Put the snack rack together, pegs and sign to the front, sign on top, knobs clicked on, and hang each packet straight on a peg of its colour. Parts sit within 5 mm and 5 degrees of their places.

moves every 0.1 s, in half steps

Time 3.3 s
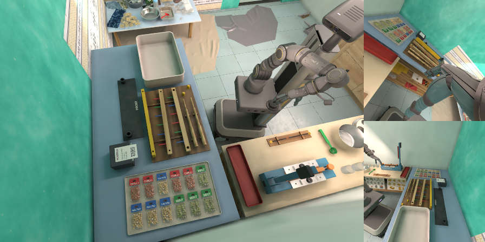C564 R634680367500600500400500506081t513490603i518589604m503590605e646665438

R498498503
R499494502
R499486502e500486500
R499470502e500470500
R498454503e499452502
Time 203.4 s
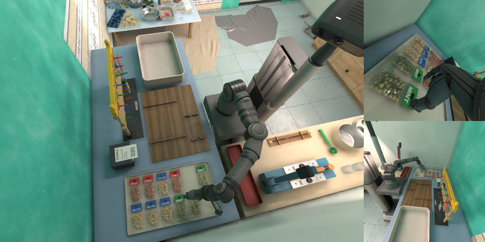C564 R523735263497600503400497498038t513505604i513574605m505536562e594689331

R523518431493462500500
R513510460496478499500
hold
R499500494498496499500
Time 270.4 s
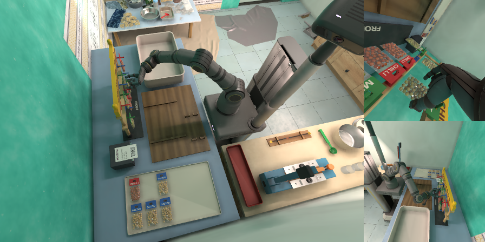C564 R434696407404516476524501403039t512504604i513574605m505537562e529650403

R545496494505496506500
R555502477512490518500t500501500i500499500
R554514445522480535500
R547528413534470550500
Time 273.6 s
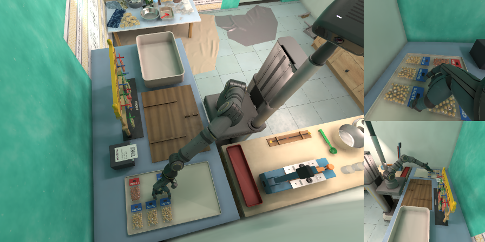C564 R487734261520574436402521494038t512504604i513574605m505537562e559662339

R534518400531470550500
R527514429521478536500
R515508460513488521500
R507502483505494511500
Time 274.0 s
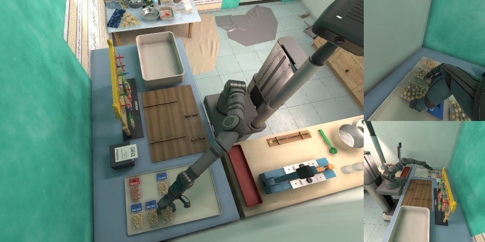C564 R491737248509586450402500481038t512504604i513574605m505537562e565676332

R502500494
hold
hold
hold
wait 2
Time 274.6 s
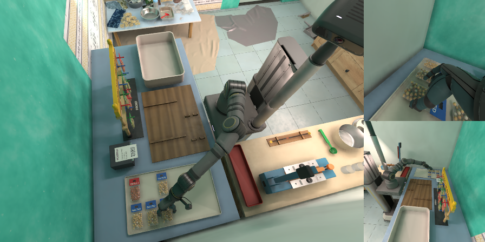C564 R492737247508587451402498481038t512504604i513574605m505537562e565677332

R498498503
hold
hold
R499498504
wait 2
R499498502
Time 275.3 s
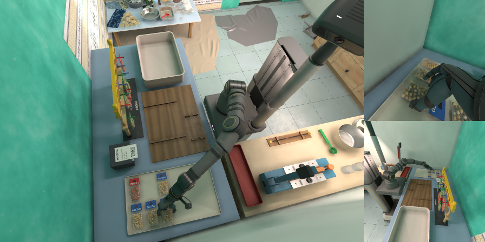C564 R492737247508587450402498481038t512504604i513574605m505537562e565676332

R499500502
R497510501
R498520499501500503500
R498530499
R498532499
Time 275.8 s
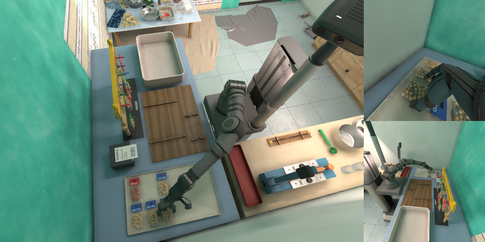C564 R491740247507587451402497481038t512504604i513574605m505537562e565678332

R499530502
R499520502
R500512500
hold
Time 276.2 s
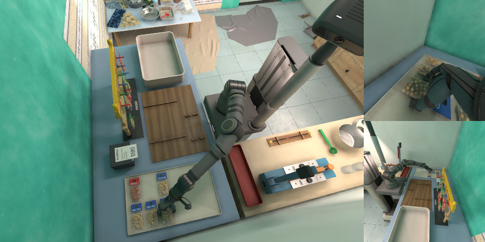C564 R491743247507587451402497481038t513504604i513574605m505537562e564680332

Rt500501500
Rt500502500i500496500
Rt499505500i500494500
Rt499505500i500494500
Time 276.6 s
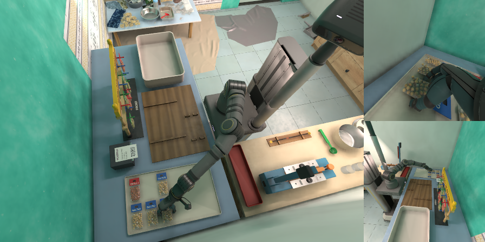C564 R491744247507587451402497480036t513505604i513570605m505537562e564681332

Ri500494500
Rt499505500i500495500
Rt499500500i500500501
Rt499504500i500498500m500500499
Rm500500498
Rt499505500i500496499m500500497
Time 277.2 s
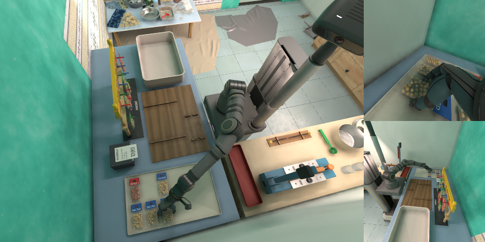C564 R491744247507587451402497480033t514506604i513566605m505537561e564681332

hold
Rm500500498
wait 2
R499484502
R496466507501500503500
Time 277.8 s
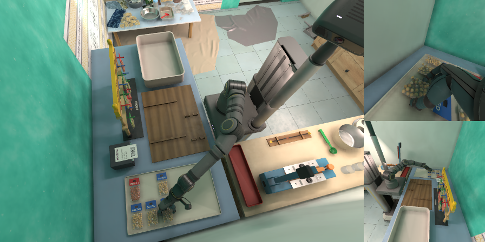C564 R491743247507587451402497480032t513506604i512566605m505537558e564680332

R491448528507496514500
R485440555515490527500
R476444585524482543500
R470452608532478553500
